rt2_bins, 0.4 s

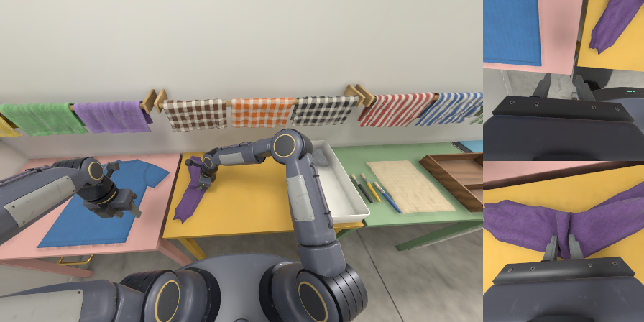R 489 177 19, 2 43 -90, 100 -5 0, 21. L 290 360 172, -1 0 -100, 0 -100 0, 48. Base. Head -3 49. Camera 50 -3 691, 66 -3 -75, -5 -100 0

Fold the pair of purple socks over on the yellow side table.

0 128 128 127 127 128 128 212 128 128 128 128 128 128 143 128 128 128 128 128
